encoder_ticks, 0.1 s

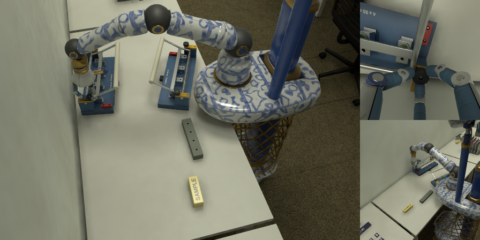R joints 1 58 -14 62 13 61 -79, 662 -84 110, 2 -1 -100, 44 90 0, 21, tips 0 -18 146, 18 8 147, -16 9 146. Torso joints 572. Base. Camera 528 945 1158, -15 -60 -78, -97 25 0
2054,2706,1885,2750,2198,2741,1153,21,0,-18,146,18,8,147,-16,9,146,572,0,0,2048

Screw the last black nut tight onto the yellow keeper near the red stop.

2026,2716,1825,2745,2256,2753,1448,7,0,-10,142,1,3,139,-4,2,140,572,0,0,2048
